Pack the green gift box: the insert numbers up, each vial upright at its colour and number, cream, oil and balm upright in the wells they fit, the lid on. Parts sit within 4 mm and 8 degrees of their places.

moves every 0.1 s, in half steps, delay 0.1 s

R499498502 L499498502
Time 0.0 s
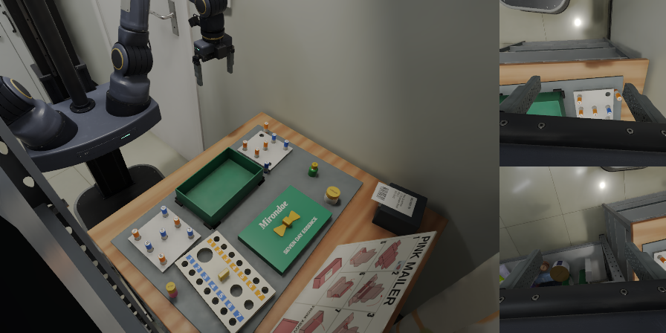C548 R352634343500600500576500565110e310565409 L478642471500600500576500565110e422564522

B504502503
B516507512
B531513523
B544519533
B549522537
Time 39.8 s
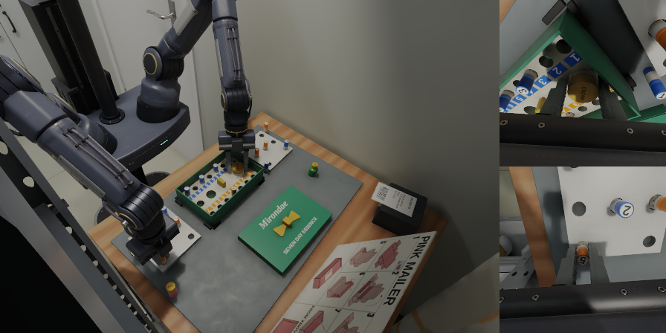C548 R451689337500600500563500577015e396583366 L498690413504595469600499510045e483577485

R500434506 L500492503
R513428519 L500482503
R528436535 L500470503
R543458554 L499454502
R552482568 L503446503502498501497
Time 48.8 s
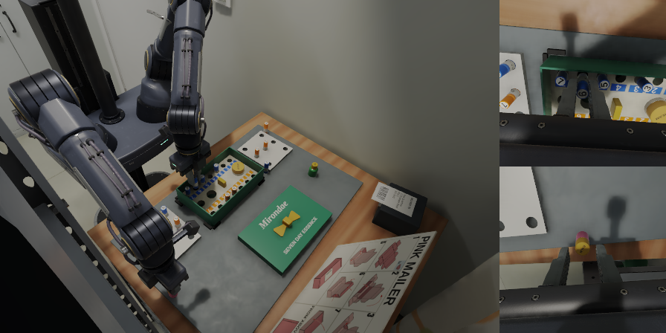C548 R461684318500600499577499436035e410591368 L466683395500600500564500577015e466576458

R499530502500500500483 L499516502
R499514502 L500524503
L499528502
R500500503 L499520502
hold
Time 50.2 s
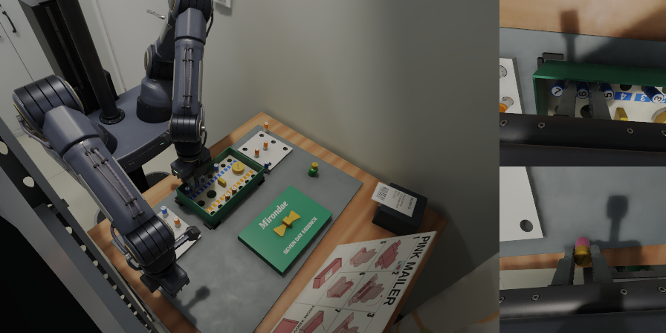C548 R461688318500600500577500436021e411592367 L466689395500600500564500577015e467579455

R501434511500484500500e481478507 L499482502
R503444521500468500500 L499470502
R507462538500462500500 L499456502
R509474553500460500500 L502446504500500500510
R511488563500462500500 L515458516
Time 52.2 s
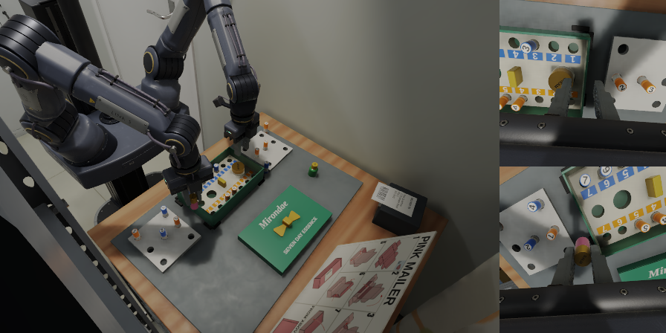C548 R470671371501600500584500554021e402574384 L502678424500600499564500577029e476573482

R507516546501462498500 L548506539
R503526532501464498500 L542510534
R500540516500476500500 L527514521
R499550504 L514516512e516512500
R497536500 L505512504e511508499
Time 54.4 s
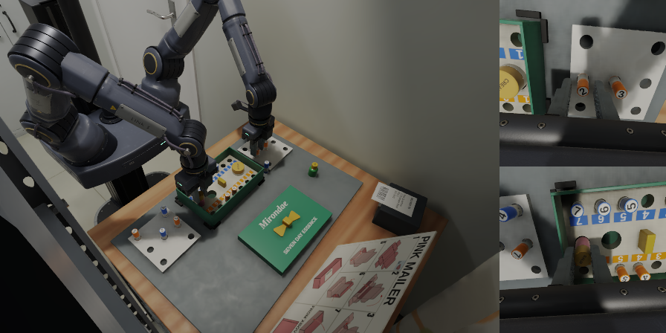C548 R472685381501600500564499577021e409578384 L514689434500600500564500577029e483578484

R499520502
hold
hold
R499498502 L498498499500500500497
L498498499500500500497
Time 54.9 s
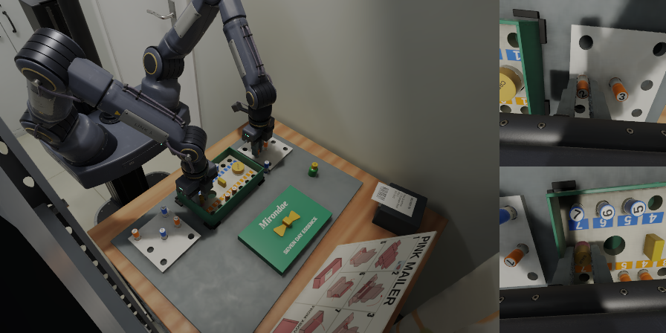C548 R471689381501600500564499577021e411580384 L514690434500600500564500577015e483578483

L497498500500500500497
L497498500500500500497
L499498502500500500497
L499498502501500498497
L497500500501500498497
L497500500500500500497
hold
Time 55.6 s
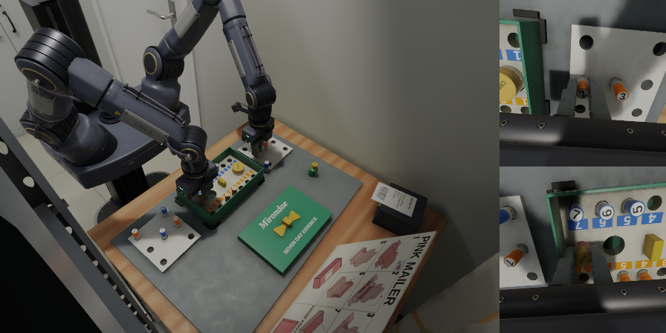C548 R472689381501600500564499577021e411580384 L514690434500600501564499577015e483578483

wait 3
L499500502500500500497
L499500502500500500497
L499500502500500500497
hold
hold
R499498502500500500504 L499486502
L499470502
R499496502 L498446499
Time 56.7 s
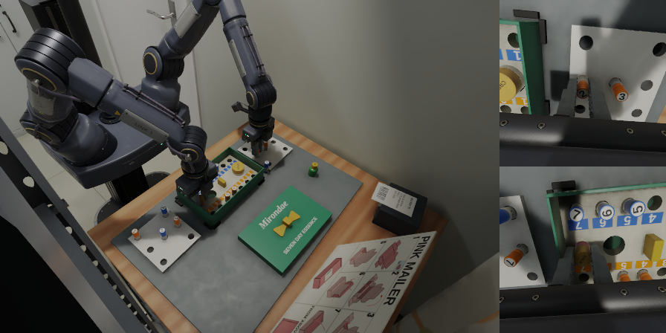C548 R472689381501600500564499577021e411580384 L514689434500600500564500577015e483578484

R499494502 L498432496
R499482502 L492430479
R497470500 L486436458
R497454500 L479460433500500500497
R495446496500500500504 L475482414500500500497
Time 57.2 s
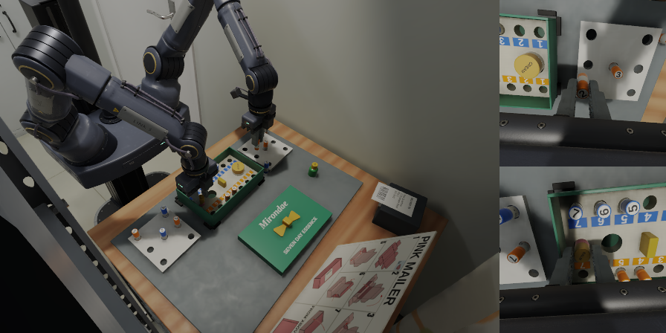C548 R472686382501600500564500577025e409579384 L513674430500600500564500577015e478574486

R477458475 L471496405
R454480449 L473502410
R436496430 L475514422498500499497
R436504430 L482530444
R450514445 L491546468
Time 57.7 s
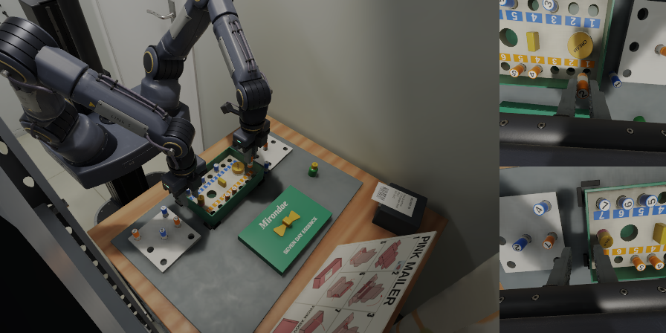C548 R464678373501600500563499577029e399574381 L507673407500600500564500577015e479578471

R470524468 L496552489
R485518487 L499536502
L499514504498500499497
L499498502498500499497
L499496502500500500497
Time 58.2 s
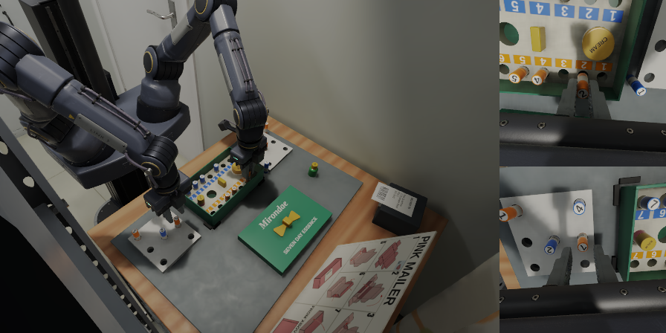C548 R457682364501600500563499577029e396575378 L506682403500600500564500577015e481582465

hold
hold
R499498502
hold
R499510502 L499502502
R499530502 L499506502
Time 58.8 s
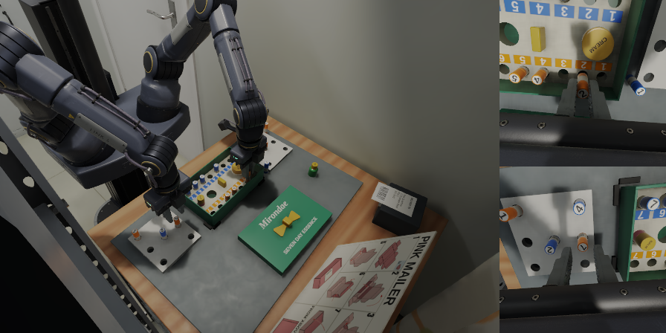C548 R457682364501600500564499577029e396575378 L506682403500600500564500577015e481582465

R497540500 L500510500
R497534500 L500514500
R499522502500500500484 L499520502
L497528503
R499502502 L499524502
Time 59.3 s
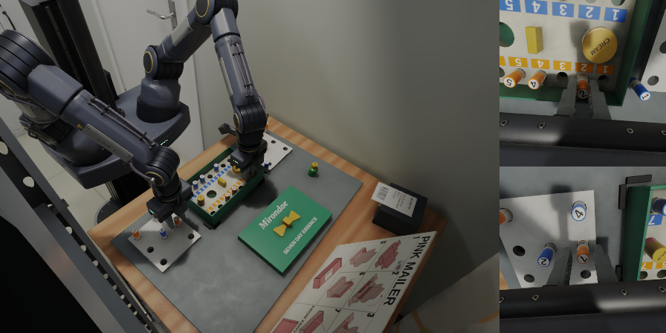C548 R457690364500600500564500577029e400578376 L506686403500600500564500577015e482584464

L499512502
hold
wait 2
R500498500500500500496
L499500502500500500497
L499500502500500500497
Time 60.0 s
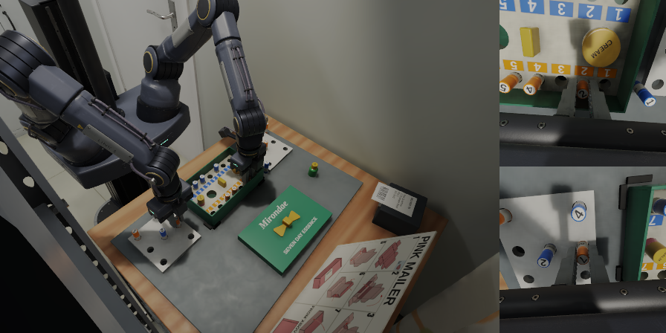C548 R457690364500600500564500577015e400578376 L506689403500600500564500577015e483585463

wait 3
R497500503 L499500502500500500497
L499500502500500500497
L499500502500500500497
L499500502498500499497
hold
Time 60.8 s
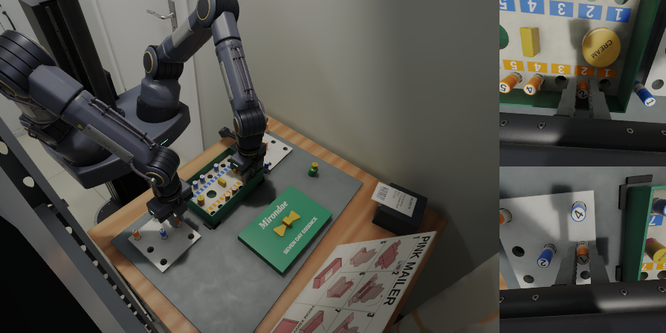C548 R457690364501600500564500577015e400578376 L506689403500600500564500577015e483585463

L499500502500500500500
R499492502 L499500502500500500510
R499478502e489498498 L499500502500500500504
R502458501 L499498502
R500440500 L499496502
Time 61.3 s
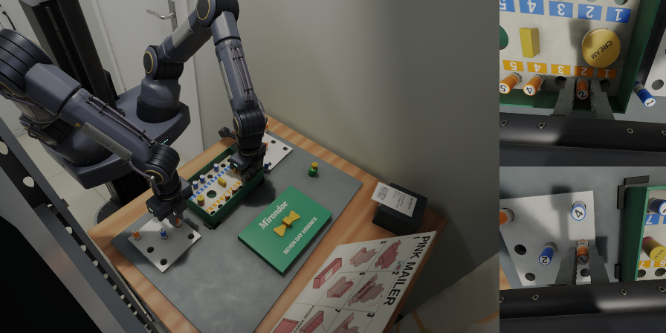C548 R457687364500600500564500577015e399577376 L506689403500600500564500577023e482585463

R507430504 L499486502
R520432510 L499476502
R541448517 L500462500
R562472523 L500448500
R573490527 L512452513500500500510
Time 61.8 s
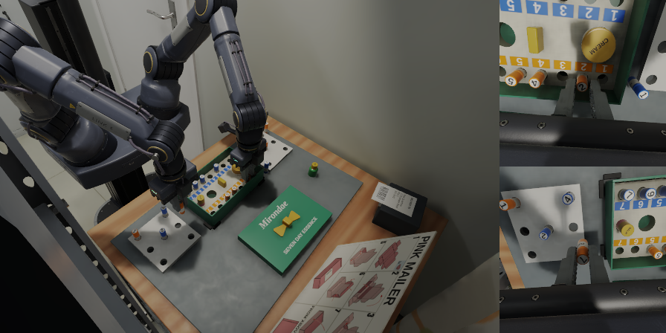C548 R463672366500600500563500577015e395574380 L506683403501600500564500577019e481583465

R578498529 L535468536
R571508525 L555490556
R554522521 L562502566
R533538513500500497500 L556510557e526508534
R513552506 L538518542
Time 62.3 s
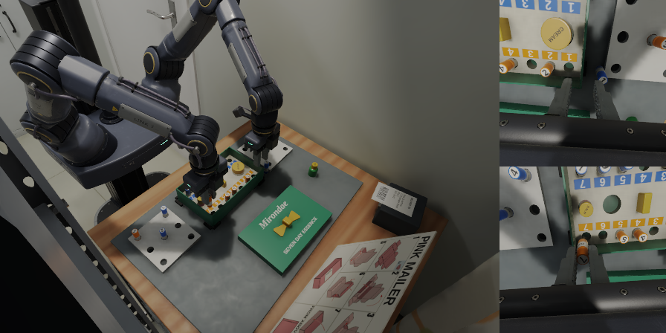C548 R480675373500600500563500577015e409580382 L517679414500600500564500577029e483581473

R500548500 L520520523
hold
R498502499 L500502503
hold
hold
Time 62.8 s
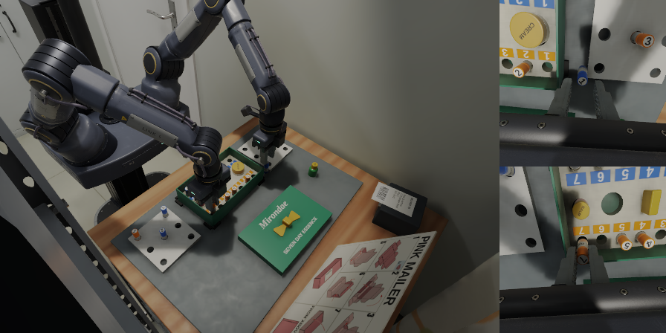C548 R481682373501600500564499577015e413583381 L522682419500600500564500577029e486582476

R497504500 L497518500
R497508500 L497538500
R497512500 L497540500
R499516502 L497528500500500500483
R499524502 L497516500
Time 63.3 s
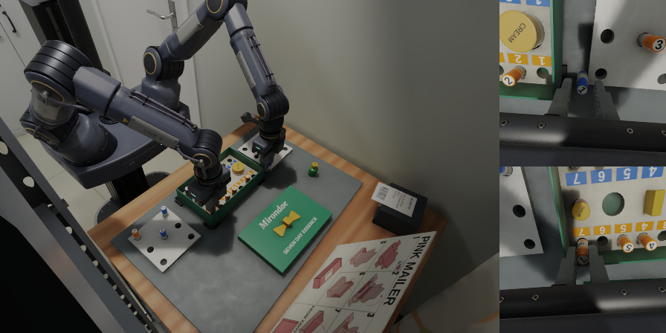C548 R481684373501600500564499577015e414584381 L521689418500600500564500577029e487584474

R499528502
R497520500
hold
hold
R499498502 L499498502500500500496
hold
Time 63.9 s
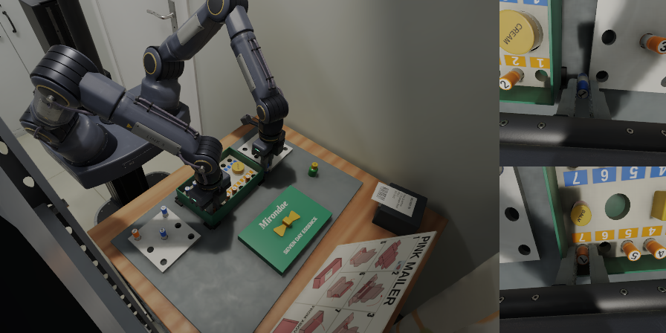C548 R481689373501600500564499577015e416586380 L521690418500600500564500577015e488585473

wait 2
R499498502499500502510 L497484500
R499498502499500502503 L497468500
R499496502 L498446499
R499494502 L496434502
R499482502 L485434505
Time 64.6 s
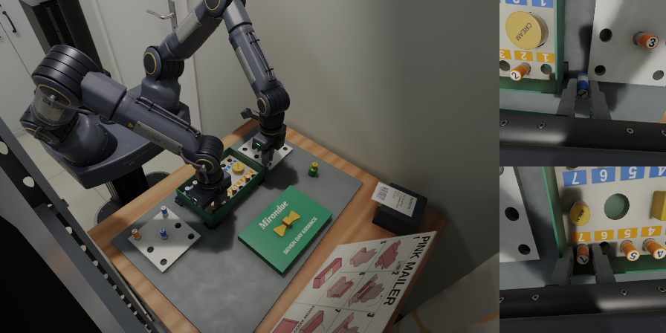C548 R481689373500600500564500577020e416586381 L521682418500600500564500577015e486583475

R499470502 L469442508
R497454500 L448460510
R492448501501500498511 L433480516
R463458499 L425492519
R428478500500500500500 L423496520
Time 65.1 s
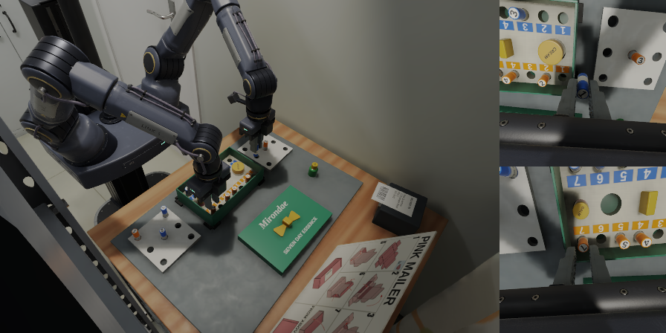C548 R480679373501600500564499577018e413583382 L510672421501600500564500577015e479575481

R404492500 L422500519
R395498501 L425504519
R395502501 L441516515
R400506502 L457528510500500500500
R422516501 L479544506
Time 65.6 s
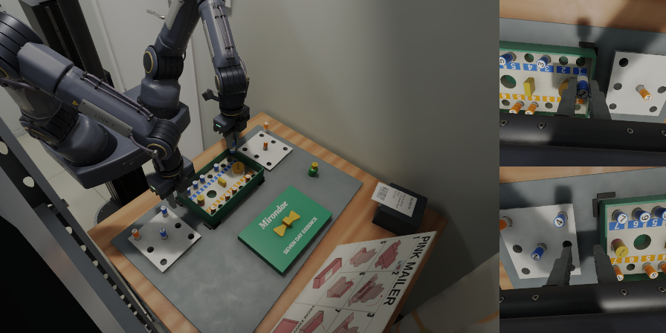C548 R455678373501600500563499577029e395572382 L492674425501600500564500577015e471570486

R449522500 L492550503
R476518500 L499536502
hold
L499500502
hold
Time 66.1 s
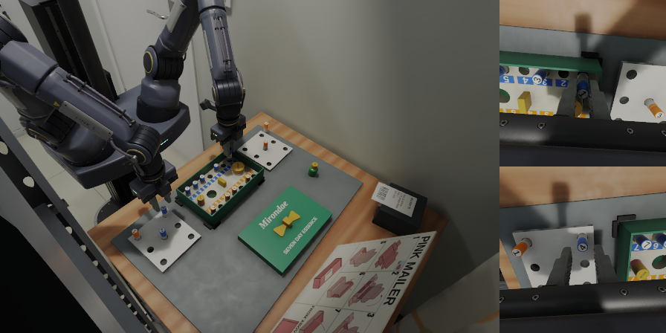C548 R446682373501600500564500577029e388570382 L491682425500600500564500577015e473572482

R499502502
R499520502 L499504502
R499536502 L499508502
R497538500 L499512502
R497528500500500500483 L499516502
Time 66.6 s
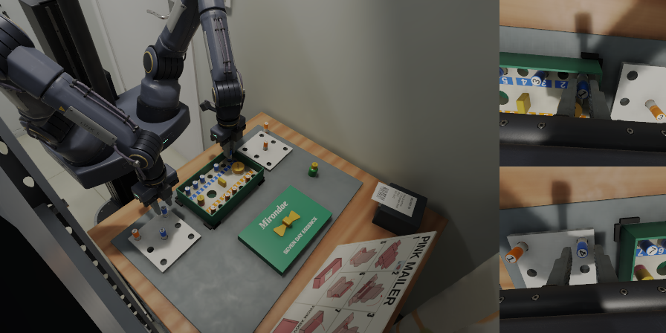C548 R446687373500600500563500577029e391572381 L491684425500600500564500577015e474572481

R499516502 L499524502
R499506502 L497528500
L497520500
hold
hold
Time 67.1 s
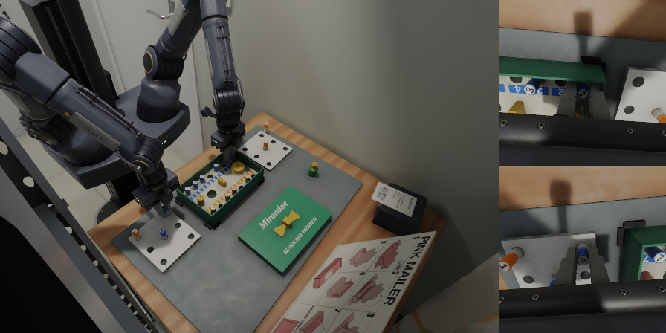C548 R446690373500600500563500577015e394573380 L490689425500600500564500577015e476574478

hold
hold
R500484500 L499498502500500500510
R500468500 L497498500500500500503
R499448502 L497496500
R499434504 L498494499
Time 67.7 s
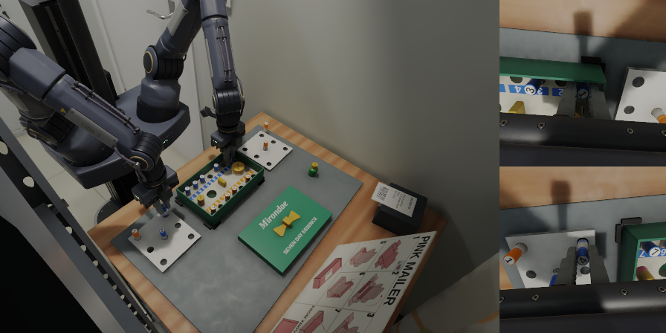C548 R446687373501600500563500577015e392572380 L490689425500600500564500577015e476574478

R506434511 L500482500
R517444520 L499470502
R531460538 L499454502
R540478551 L503448505498500499511
R546490557 L519460527
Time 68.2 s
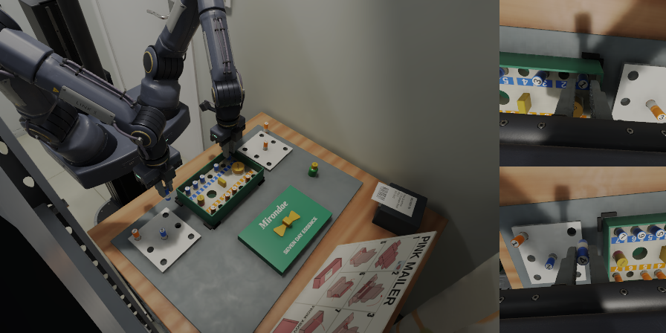C548 R451672378501600500563500577015e386568385 L490682425501600500564500577018e474572481

R548498558 L539478553
R548500558e542512510 L553494570502500501500
R549500556e542512510 L559498576
R549498556 L559500578
R546498557 L559498576
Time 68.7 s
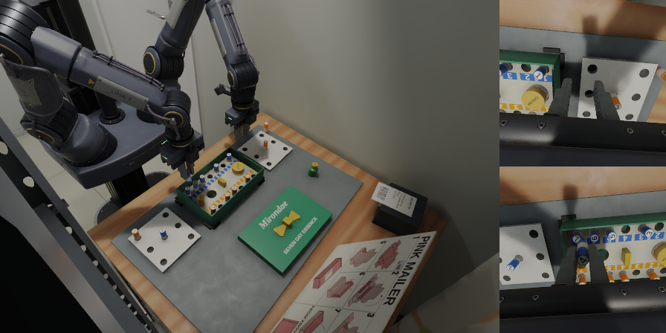C548 R464672393500600500564500577015e396570388 L502678441500600500564500577029e472570493

R545502558 L559498578
R543506554 L560498577
R537516543 L560502577
R525526530 L556506573
R511544515 L542514555
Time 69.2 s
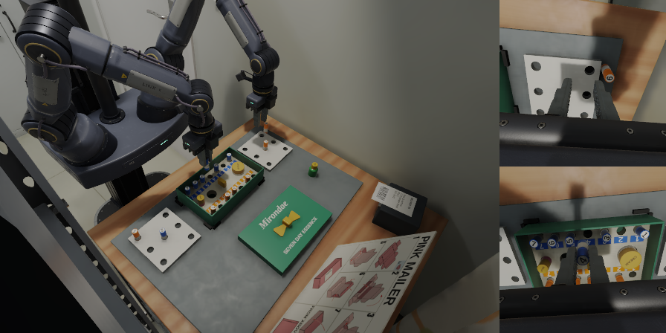C548 R475674407500600500563500577015e408574394 L518678461500600500564500577029e472570502

R502550504500500497500 L525520532
R497538500 L509516514
L502504504
hold
hold
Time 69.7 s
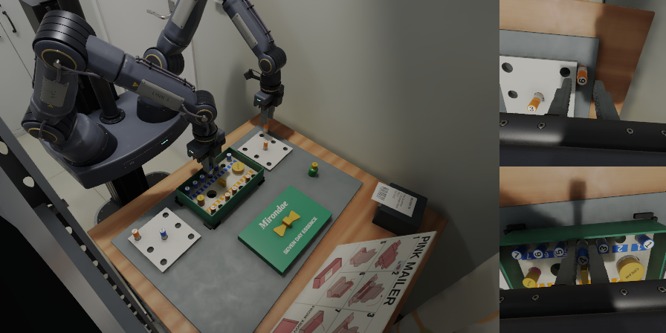C548 R476682408501600500563499577015e413577395 L523682467500600500564500577029e475572503

hold
hold
R497498497 L497498497
hold
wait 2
R497504500 L496518499
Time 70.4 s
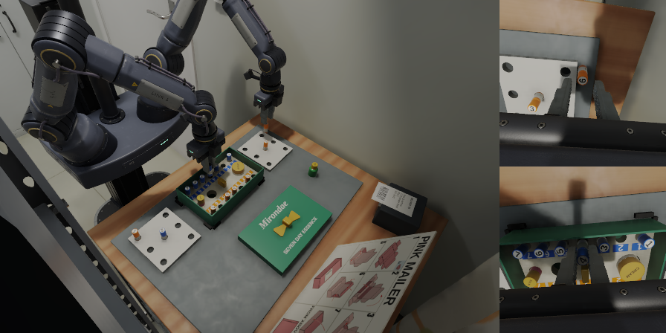C548 R476682408501600500563499577015e413577395 L523682467500600500564500577029e475572503

R497508500 L496538499
R497514500 L496540502
R497516500 L497528500500500500483
R497524500 L497514500
R498528499 L497506500
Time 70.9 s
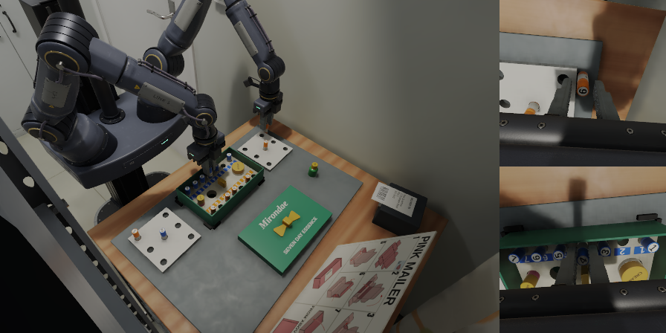C548 R476685408501600500563499577015e414578395 L523689467500600500564500577026e479574501

R497520497
hold
R497500500
L497498500500500500497
L497498500500500500497
L498498499500500500497
L498498499500500500497
L498498499500500500497
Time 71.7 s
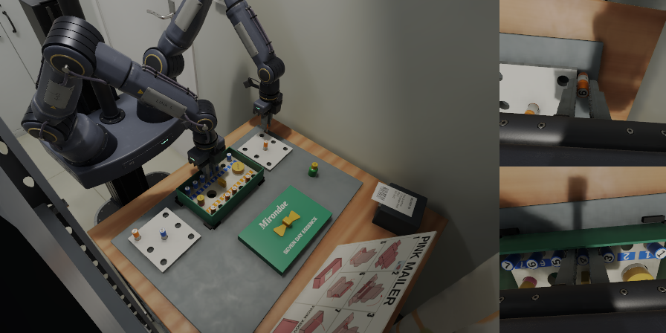C548 R476689407501600500563499577015e417579395 L523690467500600500564500577015e480574501

L497498500501500498497
L497498500501500498497
L497498500500500500500
L497498500500500500497
R497498500500500500510 L497496500500500500497
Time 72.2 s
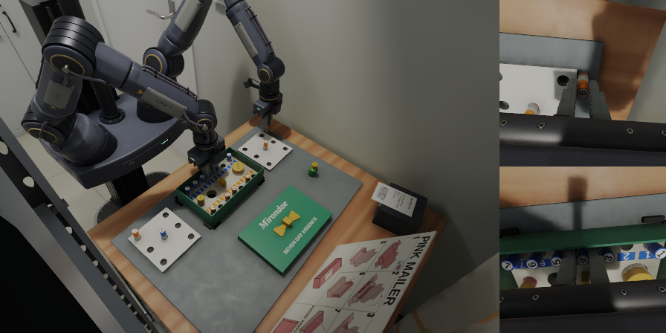C548 R476689408501600500563499577015e417579395 L523690467500600500564500577015e480574500

R497498500500500500504 L497486500
L498470499
R497496500 L498448499500500500497
R497494500 L495432496500500500497
R497482500 L487426475500500500497
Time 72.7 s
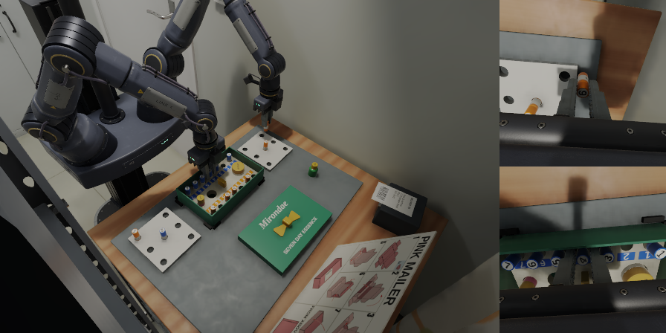C548 R476689408501600500563500577019e417579395 L523684467500600500564500577015e476572502

R497470500 L477434450500500500497
R498454499 L465460424500500500497
R495448496500500500510 L457484406
R479460476 L455498399e519508461
R457478455 L452498397
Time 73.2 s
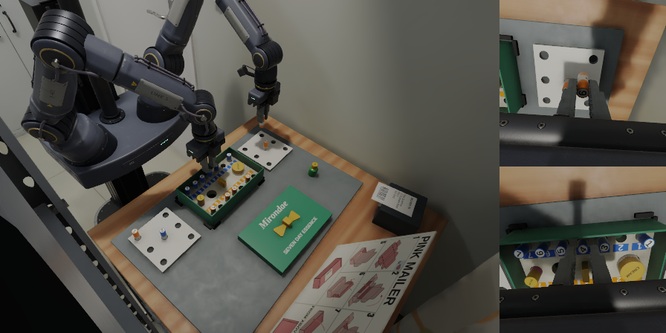C548 R476680407501600500564499577019e412576395 L517671453500600500564500577015e472569500

R442492436 L452498397
R437496429 L452498397
R434498426 L452500397
R437500429 L455500399498500499497
R439500430 L455498399500500500497
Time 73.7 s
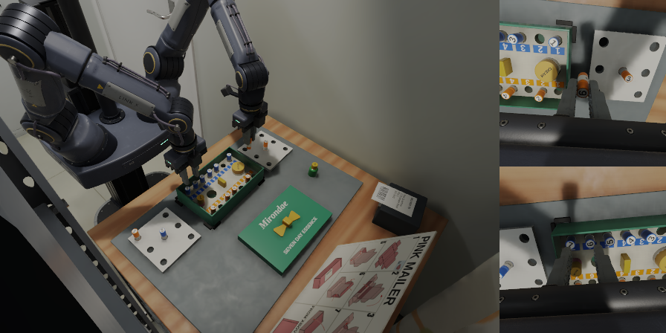C548 R462678391501600500563499577029e399571388 L505671425500600500564500577015e476572486

R439500430 L455498399
R437498429 L455498399
R436498430 L455498399498500499497
R436498430 L455500399498500499497
R438500432 L457502404
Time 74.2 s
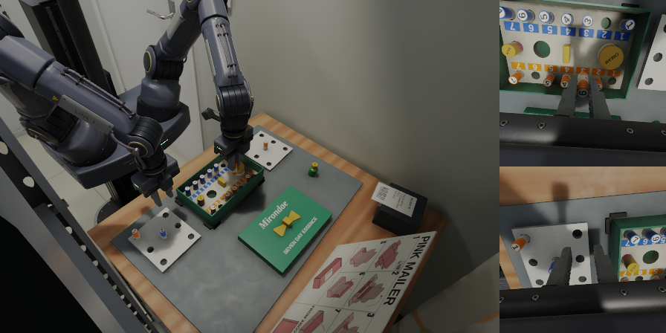C548 R446678372501600500563499577029e385569382 L494671398500600501564499577015e475578466

R439502430 L462514416497500500497
R442506436500500503500 L469530435497500500497
R457516452 L484546464500500500497
R474522472 L496552489500500500497
R488516489 L502536501
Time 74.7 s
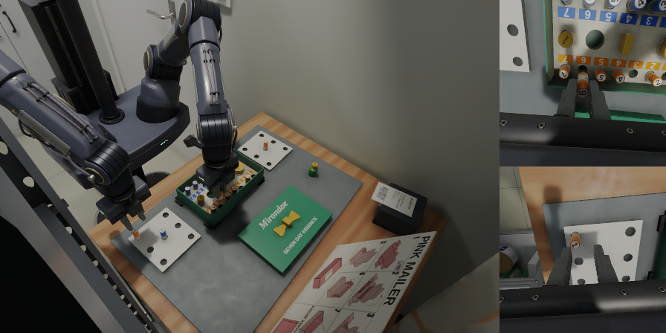C548 R433679356500600500563499577029e377569378 L486676379500600500564500577015e473587449

L502512504498500499497
L499500504
hold
hold
hold
